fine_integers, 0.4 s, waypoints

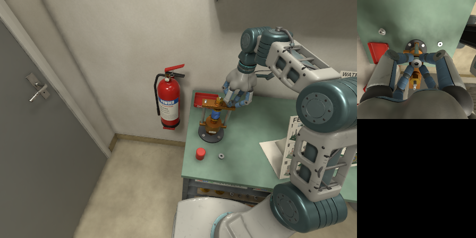R 539 4 1069, 0 0 -100, -74 67 0, 26, tips 0 -23 157, 22 0 158, 0 22 157, -23 0 157. Base. Camera 16 173 1559, 62 8 -78, 13 -99 0
53935,439,106862,-12714,28681,30,2604,0,-2259,15697,2230,0,15753,0,2245,15739,-2270,0,15720,0,0,0

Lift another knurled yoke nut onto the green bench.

53918,425,106982,1604,31369,3,3243,0,-2518,15717,2598,0,15746,0,2526,15729,-2567,0,15728,-1,0,0
